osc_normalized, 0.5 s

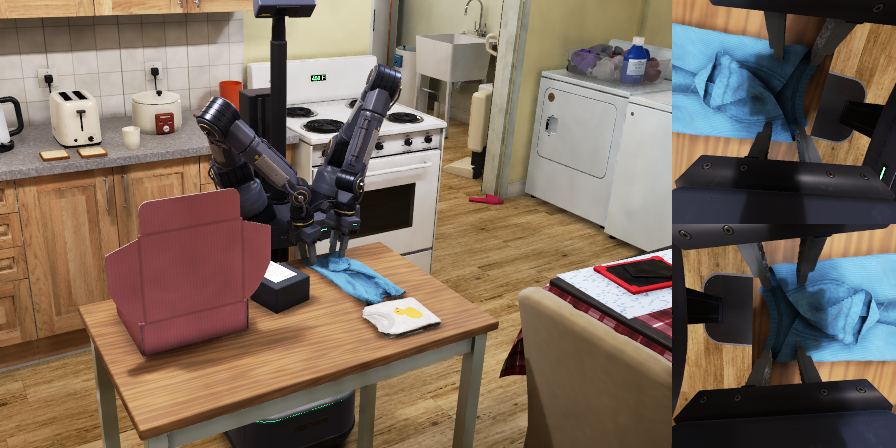R 328 -70 20, -3 18 -98, 99 16 0, 34. L 320 34 20, 3 -17 -98, -99 -16 0, 33. Base. Camera 2046 -980 943, -80 47 -38, 49 87 3

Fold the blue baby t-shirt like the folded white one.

[0.014, 0.010, -0.021, 0.000, 0.000, 0.000, 0.56, 0.015, 0.001, -0.013, 0.000, 0.000, 0.000, 0.53, 0.000, 0.000, 0.000]
